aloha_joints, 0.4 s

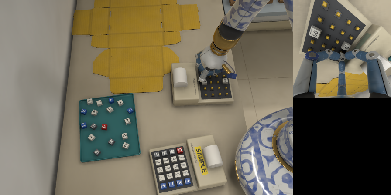R joints 61 39 -5 125 51 17 -114, 264 -335 46, 20 0 -98, 98 0 20, 17, tips 0 -15 132, 14 8 133, -15 8 133. Torso joints 593. Base. Camera 453 251 974, 2 -48 -88, -100 4 -4
[1.070, 0.681, -0.080, 2.174, 0.885, 0.303, -1.985, 0.12, 0.000, -0.015, 0.132, 0.014, 0.008, 0.133, -0.015, 0.008, 0.133, 0.593, 0.000, 0.000, 0.000]

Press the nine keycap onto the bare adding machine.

[1.084, 0.691, -0.062, 2.177, 0.895, 0.286, -1.997, 0.01, 0.000, -0.014, 0.132, 0.008, 0.007, 0.130, -0.009, 0.006, 0.130, 0.593, 0.000, 0.000, 0.000]
